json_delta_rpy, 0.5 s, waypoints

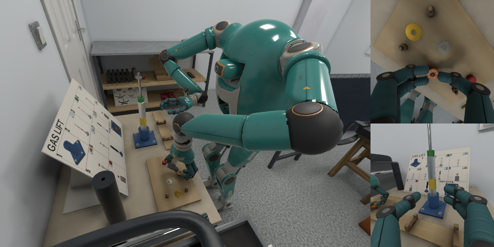R 402 -52 128, 94 35 2, 35 -94 -1, 45, tips 0 -31 145, 12 31 147, -12 31 147. L 426 238 23, 0 0 -100, 65 -76 0, 14, tips 0 18 129, 12 -13 131, -12 -13 131. Base. Camera 583 610 559, -32 -74 -60, -94 34 7

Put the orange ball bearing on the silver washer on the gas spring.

{"right": {"position": {"x": 0.0, "y": -0.1, "z": 0.2}, "thumb": {"thumb_x": 0.0, "thumb_y": -0.1, "thumb_z": 0.0}, "index": {"index_x": 0.0, "index_y": 0.1, "index_z": -0.1}, "middle": {"middle_x": 0.0, "middle_y": 0.1, "middle_z": -0.1}}, "left": {"position": {"x": 26.6, "y": -77.4, "z": 139.9}, "rotation": {"roll": -0.1, "pitch": 0.7, "yaw": 7.7}, "grip": 0.00, "thumb": {"thumb_x": 0.0, "thumb_y": -4.0, "thumb_z": -1.8}, "index": {"index_x": 0.0, "index_y": 3.1, "index_z": -1.1}, "middle": {"middle_x": 0.0, "middle_y": 4.0, "middle_z": -2.1}}}
